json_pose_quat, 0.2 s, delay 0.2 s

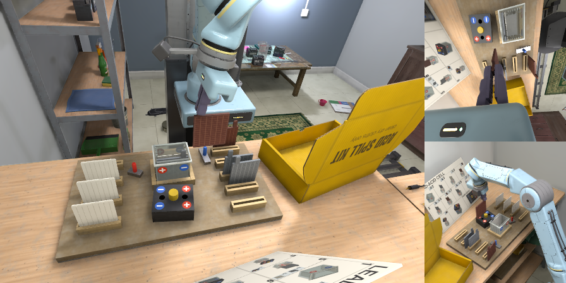R 605 -145 265, 1 -22 -98, -100 -2 -1, 4. Camera 1003 -245 513, -74 24 -63, 25 97 8
{"arm": {"position": [0.605, -0.145, 0.265], "rotation": [0.074, 0.708, -0.697, 0.081], "gripper": 0.004}}

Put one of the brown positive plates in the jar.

{"arm": {"position": [0.564, -0.217, 0.251], "rotation": [0.074, 0.702, -0.704, 0.077], "gripper": 0.000}}
